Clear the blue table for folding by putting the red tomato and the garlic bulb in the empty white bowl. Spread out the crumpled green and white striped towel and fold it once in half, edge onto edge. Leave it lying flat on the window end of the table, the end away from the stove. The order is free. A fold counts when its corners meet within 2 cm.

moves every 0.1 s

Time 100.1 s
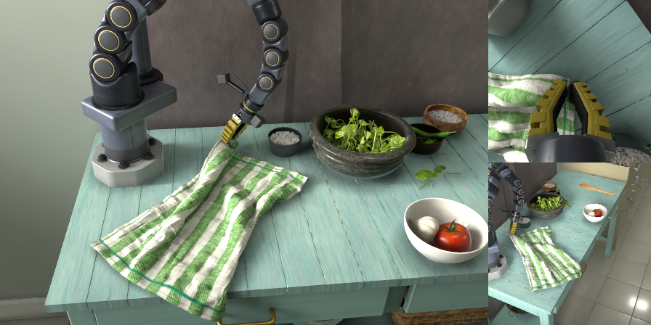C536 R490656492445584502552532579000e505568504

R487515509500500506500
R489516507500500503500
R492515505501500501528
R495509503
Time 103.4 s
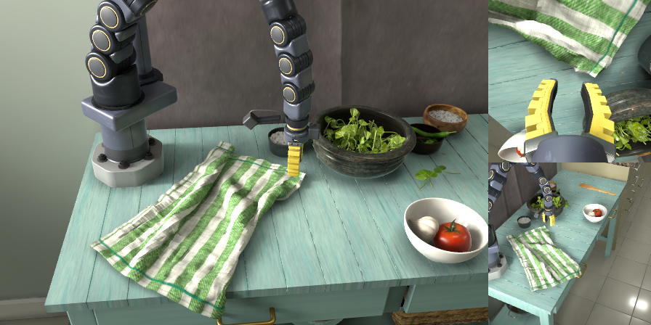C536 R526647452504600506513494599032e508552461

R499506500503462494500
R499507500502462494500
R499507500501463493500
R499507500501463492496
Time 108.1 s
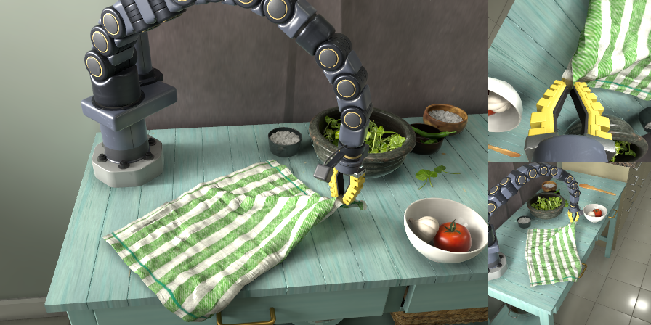C536 R547645423500600501429499570000e515560437

hold
hold
hold
R504509494499502500500
R507519487499505500500
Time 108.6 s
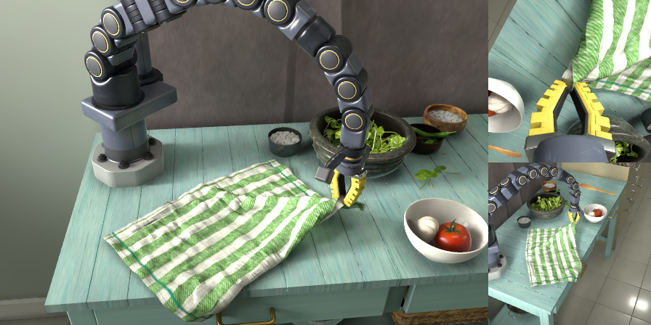C536 R548646422500600500430500571000e515562437

R507523484500506500500
R507524484500506500500
R505522486499504500500
R502521488500503500500
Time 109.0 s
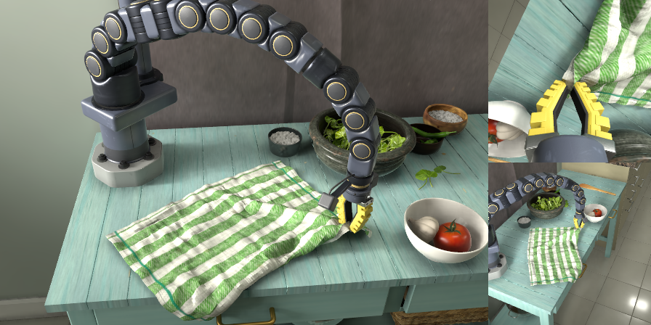C536 R550657415499600499436500577000e517573431

R502518490500502500500
R501516492500502500530
R500510496
hold
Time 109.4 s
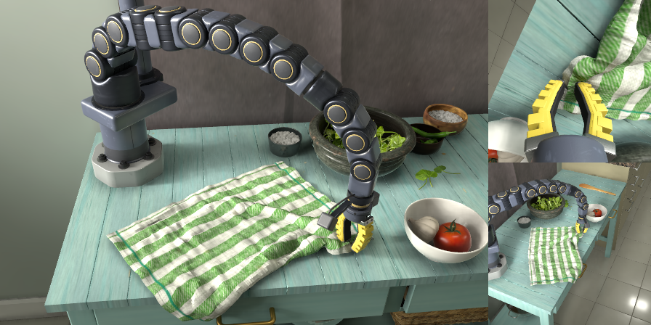C536 R551663412499600500438500579026e518580428

R501499500500498500500
R501497500
R500486500
R498474500500502500500
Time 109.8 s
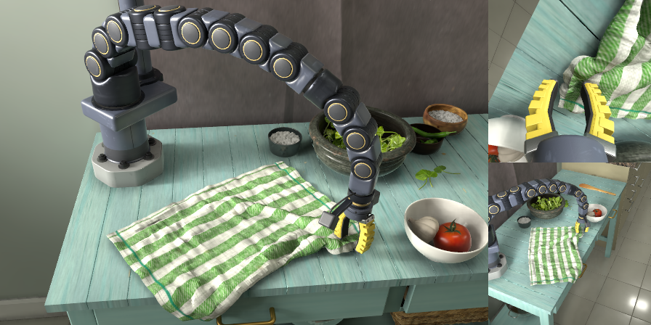C536 R551662412499600500437500577032e518578428

R490467498500506499500
R478468495500510500500
R463474491500516500500
R451483488500521500500
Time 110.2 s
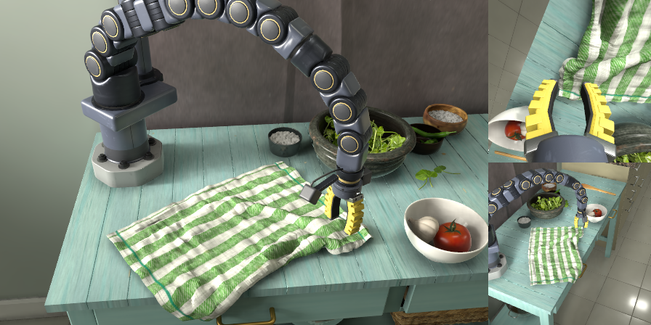C536 R544648410500600499446501584032e511563428

R447487487500523500500
R446488487501524501500
R446489488501524501500
R445491490500523500500
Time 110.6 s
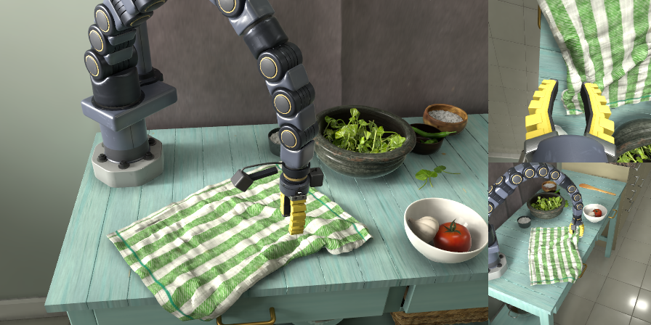C536 R518642403500600500484500599032e496551422

R444493494500523500500
R444496497500523500500
R444500501500522501500
R444501504500520501500
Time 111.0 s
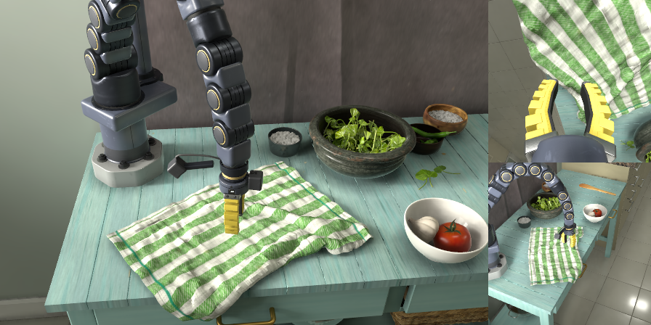C536 R493640402500600500519500598032e480545419

R444504507500520500500
R446505508500519500500
R445506510500519500500
R445508512501519501500
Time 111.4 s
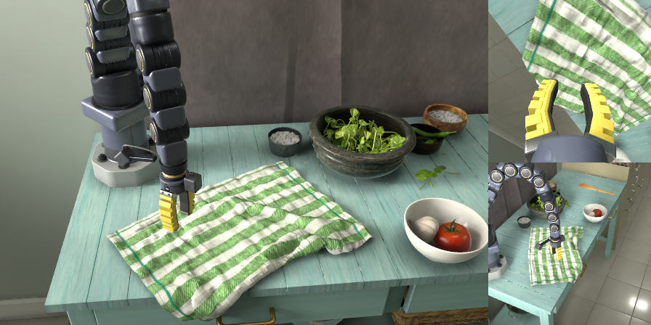C536 R468642405500600500547500588032e463543416

R445508511501519501500
R446507511502519501500
R448506511504518501500
R453506509504516501500
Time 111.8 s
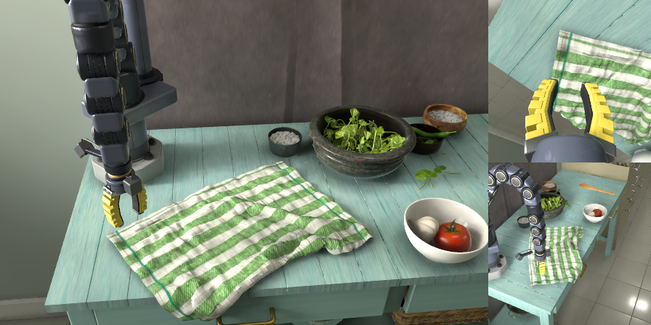C536 R444645410500600504570498571032e443545413

R467504506503511501500
R481502504502507501500
R491501502
hold
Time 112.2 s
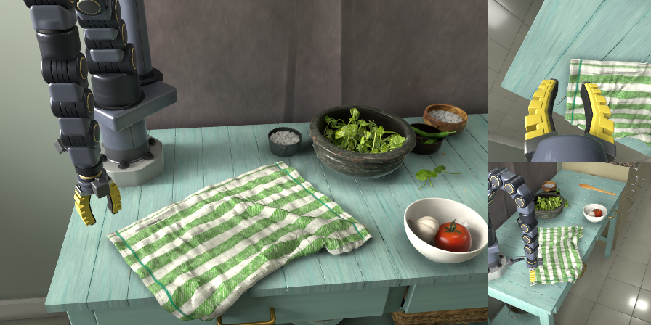C536 R434646412499600507579496562032e434547411

hold
hold
R502511500501499500500
R504522501
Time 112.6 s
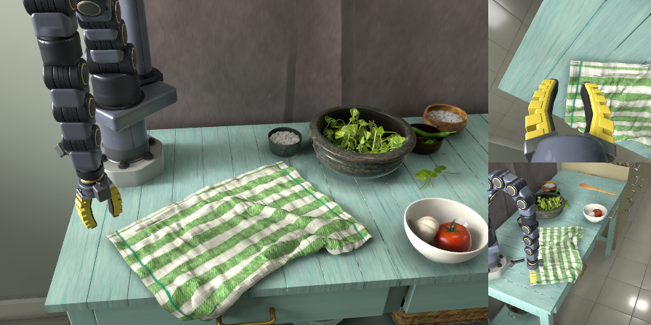C536 R434650412499600508578496562032e434549410

R505529502500498500500
R505531502500498500500
R504526501
R502519500500499499500
